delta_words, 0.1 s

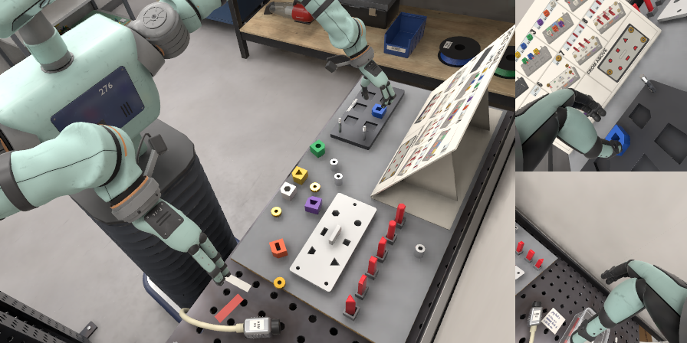R -175 499 255, 0 100 0, 76 0 -65, 81, tips 13 -10 103, 18 89 104, 3 89 105. L 192 777 823, 3 100 2, -74 0 68, 43, tips 13 -11 104, 17 -67 105, 4 -67 105. Base. Camera 866, -14 78 62, 98 18 0

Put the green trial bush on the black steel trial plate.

R right 0 L left 32 up 9 near 18 cw 19 tipleft 1t500500500 B500500500
